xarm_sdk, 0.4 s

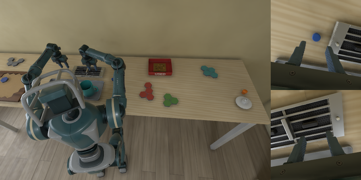R 548 -44 75, 5 -1 -100, -25 -97 0, 46. L 629 204 72, 3 0 -100, -25 -97 -1, 46. Base. Camera -361 -311 954, 58 -5 -81, -15 -99 -5
right.set_servo_cartesian([547.8, -43.8, 74.5, -179.8, -2.8, -14.4])
right.set_gripper_position(357)
left.set_servo_cartesian([629.4, 203.6, 71.5, -179.7, -1.7, -14.6])
left.set_gripper_position(355)
base.move(0.0, 0.0, 0.0)

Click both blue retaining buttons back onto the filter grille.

right.set_servo_cartesian([492.7, -125.3, 74.1, -179.8, -2.3, -14.4])
left.set_servo_cartesian([629.4, 204.0, 71.6, -179.7, -1.8, -14.6])
